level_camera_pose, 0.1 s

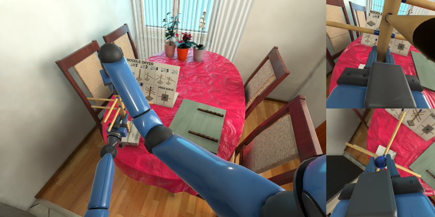R -220 416 566, -22 88 43, 89 0 45, 32. L -219 614 562, 12 -2 99, 99 0 -12, 23. Base. Head -14 45. Camera 782, 0 70 71, 100 0 0
R445604392478588543589500545032 L445654391512498599599500488023 B500500500 E500500

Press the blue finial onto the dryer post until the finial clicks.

R445605392479588543590500545060 L445654390512498599599500488063
